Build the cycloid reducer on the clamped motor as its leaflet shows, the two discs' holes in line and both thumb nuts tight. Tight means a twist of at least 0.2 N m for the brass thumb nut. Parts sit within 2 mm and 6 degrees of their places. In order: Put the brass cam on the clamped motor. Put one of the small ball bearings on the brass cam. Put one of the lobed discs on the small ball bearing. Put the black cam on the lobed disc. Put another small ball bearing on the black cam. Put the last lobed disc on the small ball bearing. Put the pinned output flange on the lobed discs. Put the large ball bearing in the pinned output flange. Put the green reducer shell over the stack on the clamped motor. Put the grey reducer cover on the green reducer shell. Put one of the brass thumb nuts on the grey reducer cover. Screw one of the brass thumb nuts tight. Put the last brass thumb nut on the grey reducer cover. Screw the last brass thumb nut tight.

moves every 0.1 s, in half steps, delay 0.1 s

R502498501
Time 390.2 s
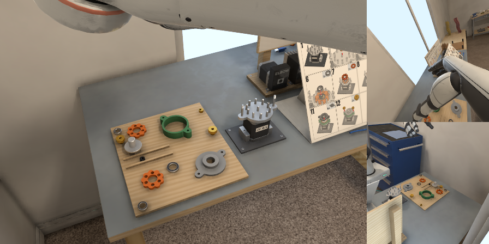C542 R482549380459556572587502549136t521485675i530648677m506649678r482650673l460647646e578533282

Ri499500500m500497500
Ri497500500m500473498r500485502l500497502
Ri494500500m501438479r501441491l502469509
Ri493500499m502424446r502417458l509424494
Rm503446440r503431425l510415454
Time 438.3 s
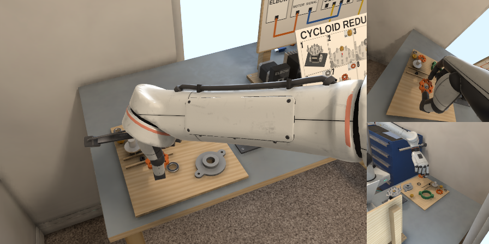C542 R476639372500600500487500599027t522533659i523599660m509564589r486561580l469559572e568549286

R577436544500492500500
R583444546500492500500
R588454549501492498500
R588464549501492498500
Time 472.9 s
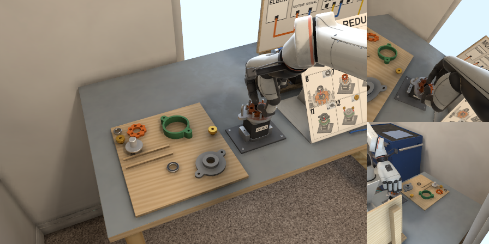C542 R539635409500600500473500596001t524549655i526580656m510561601r487557590l470555581e575549279

Rt501494500i499509500m499500503r499500502
Ri499508501r499500503l500500503
Rm500501502
Rm500501502
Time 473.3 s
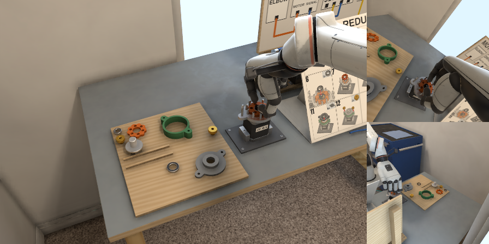C542 R539635409500600500473500596008t524544653i525587655m509561604r486557592l470555583e575549279

Rt500497502i498504502
Rt500501501i499502501
Rt501504500i500499500m500500498r500501498l501500498
Rt501505500i500498500m500499495r500500496l501501496
Rr500500496
Rm500500495r500500496l501501496
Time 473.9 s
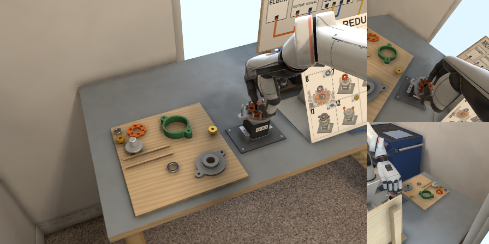C542 R539635409500600500473500596005t525547654i525587655m509562603r486557591l470556582e575549279

Rt500497501i500502502m500500503r500500503l500500503
Ri499503502m500500503r500500503l500500502
Rl500500502
R503498499t500498501m500501503r500500502l500500502
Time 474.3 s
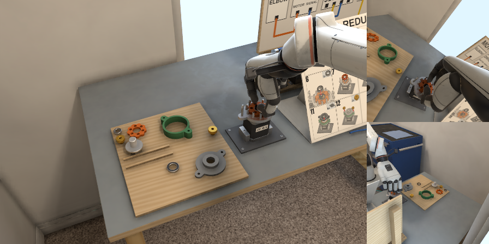C542 R539635409500600500473500596005t525547654i525586656m509561602r486557591l470556582e575549279

Ri499503502r500500502
hold
Rt500503500i500498501l501499501
Rt500506500i501495500
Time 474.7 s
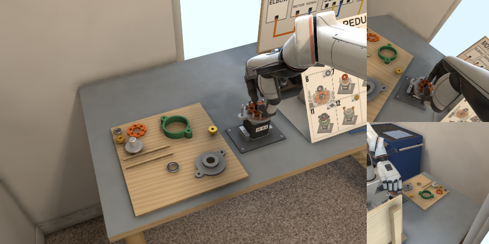C542 R539634408500600500473500596007t524546655i525587657m509562605r486557594l469556584e575549279

Ri501494500
Ri501494500
Rt500502500i500495500
Rt500498500i500494500
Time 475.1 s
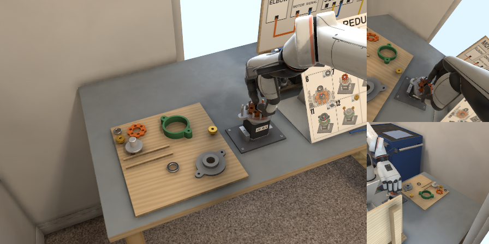C542 R539635409500600500473500596000t525551655i526580657m509562605r486557594l470555585e575549279

Rt500499499i500499499
Rt500502498i500498498m500500499r500500499l500500498
Rt501504498i501497497m500499495r500500496l501500496
R501498498502508501500t500503499
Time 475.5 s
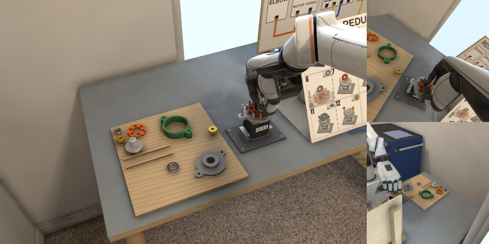C542 R539635409500600500473500596000t524551654i526579656m509562604r486557593l470555584e575549279

R501498498502516501500t500504499m500500495r500500496l501501496
R499498497500512500500m500500495r500500496l501501496
Rt500503499i500497499m500500497l501500498
Rt501501500i500499500m500499501r500500501l500499501
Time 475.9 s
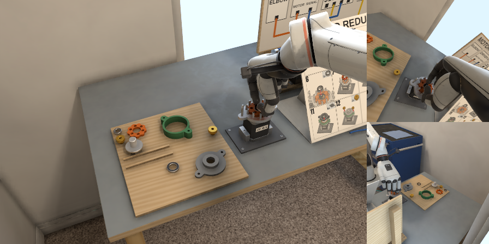C542 R539634408500600500481500598000t524551655i526579656m509561597r486557587l470556578e575549278

Rt501499500i500501500m500500503r500500503
Rt500498500m500500503l500500502
Rt500497500i500502500
Rt500494500i499507500m500500503r500500502l500500502
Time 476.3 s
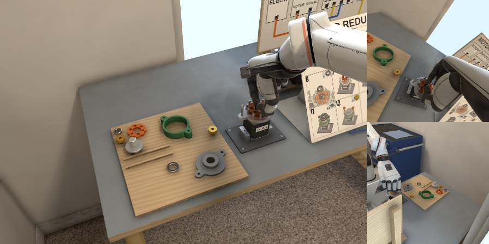C542 R539634408500600500481500598000t524550655i526580657m509561600r486557590l470555580e575549278

Rt500496500i499507500m500500503r500500503l500500503
Rm499500503
Rm499501503r500501502l501500502
Ri499502500
hold
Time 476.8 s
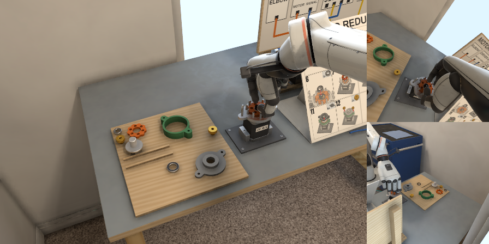C542 R539634408500600500481500598007t524546654i525587656m509561604r486557593l470555584e575549278

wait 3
Rt501500501
hold
Ri500500501
hold
hold
R500494500t500497500i499502500
R496484500
R482472501500502500500
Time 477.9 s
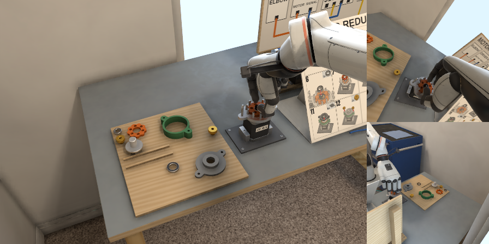C542 R539634408500600500481500598008t525545655i525588657m509561605r486557594l470555584e575549278

R465464500500506500500t500498500i500502500
R443468502500508500500t499494500i499507500
R424472505500512500500
R406480506500514500500
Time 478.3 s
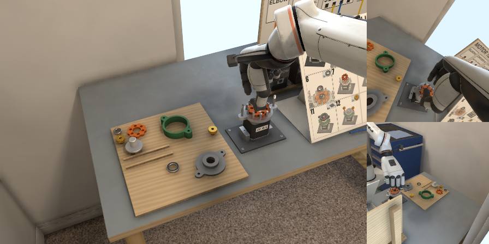C542 R529627409500600500486500599017t524540655i524594657m509562605r486557594l470555584e574548281

R395488505500514500500
R392496504500514500500
R392502504499516502500
R394506505501516503500
